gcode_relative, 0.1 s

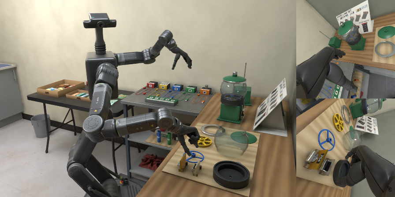R 361 -571 126, 36 -39 -85, 73 68 0, 44, tips 15 6 124, 16 86 125, 6 44 74, -10 40 66, -21 39 60. L 501 -7 384, 0 0 -100, -100 0 0, 96, tips 15 12 123, 21 -106 124, 4 -106 125, -13 -107 122, -28 -104 102. Base. Camera -29 -1467 718, 19 92 -33, 98 -21 -2

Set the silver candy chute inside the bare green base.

T1 G91 G1 X0.2 Y0.2 Z-11.6 A0.0 B0.0 C1.5 S40.8
T1 M100 (thumb) 0.0 -1.9 0.1
T1 M100 (index) 0.0 1.0 0.1
